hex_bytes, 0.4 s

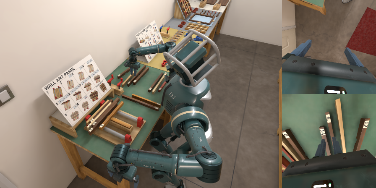R -59 968 1297, 1 100 0, -88 1 47, 23. L -71 830 347, 0 100 1, 91 0 -42, 110. Base. Camera 1059, 0 68 73, 100 -1 0

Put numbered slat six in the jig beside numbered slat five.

7A2835825800800800CA2800800800800800800000800800800
